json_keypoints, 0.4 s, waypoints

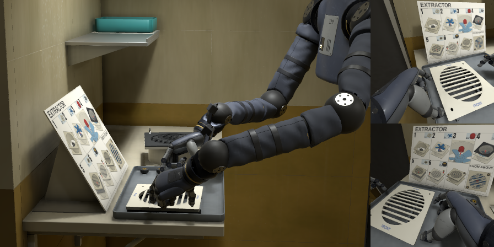R 566 112 51, 11 56 -82, 98 -17 2, 56, tips 15 -2 124, 15 95 125, 6 44 74, -10 40 66, -21 39 60. L 604 333 51, -8 -57 -82, -99 16 -1, 55, tips 15 1 124, 15 -94 125, 6 -44 74, -10 -40 66, -21 -39 59. Camera 710 1783 563, -9 -97 -21, -100 9 1
{"right": {"points": [553.0, 44.5, 149.0, 529.0, 118.6, 50.1, 603.9, 105.5, 51.4], "thumb": [15.1, -1.7, 124.3], "index": [15.0, 94.9, 125.1], "middle": [6.0, 43.7, 74.4], "ring": [-9.8, 40.1, 66.4], "little": [-20.9, 39.2, 59.9]}, "left": {"points": [613.8, 401.8, 149.0, 566.9, 339.4, 50.5, 640.7, 327.5, 51.2], "thumb": [14.9, 0.8, 124.1], "index": [15.4, -94.4, 125.0], "middle": [6.2, -43.5, 74.3], "ring": [-10.3, -39.9, 65.8], "little": [-21.3, -38.8, 59.3]}}

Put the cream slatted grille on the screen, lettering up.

{"right": {"points": [552.2, 51.0, 122.6, 528.9, 125.1, 23.7, 603.1, 111.3, 24.7], "thumb": [15.0, -1.7, 124.3], "index": [15.6, 94.6, 125.0], "middle": [6.0, 43.7, 74.5], "little": [-20.6, 39.2, 60.0]}, "left": {"points": [613.8, 394.7, 123.0, 566.5, 332.5, 24.5, 640.4, 320.3, 25.2], "thumb": [15.1, 0.5, 124.5], "index": [15.4, -93.8, 125.0], "middle": [6.2, -43.6, 73.9], "ring": [-10.2, -40.2, 65.1], "little": [-21.5, -38.8, 59.4]}}
